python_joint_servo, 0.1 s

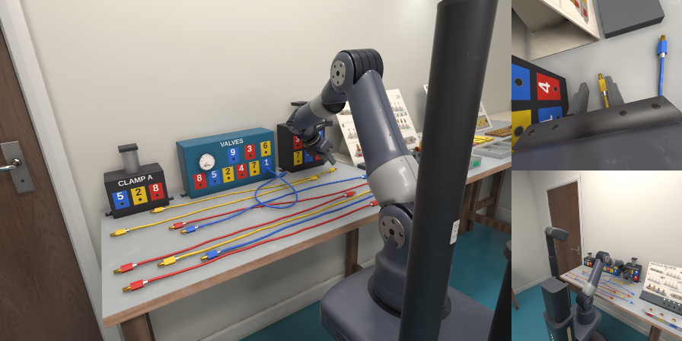R joints 9 40 73 -44 65 97, 569 -220 49, 3 -64 -77, -100 -4 -1, 32. Torso joints 343. Base. Camera -254 509 398, 85 -42 -33, -47 -88 -7
arm.servo_j([0.154, 0.689, 1.279, -0.763, 1.141, 1.700])
arm.gripper.move(0.032)
torso.move(0.343)
base.move(0.000, 0.000, 0.000)

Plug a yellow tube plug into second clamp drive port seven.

arm.servo_j([0.152, 0.701, 1.306, -0.777, 1.122, 1.731])
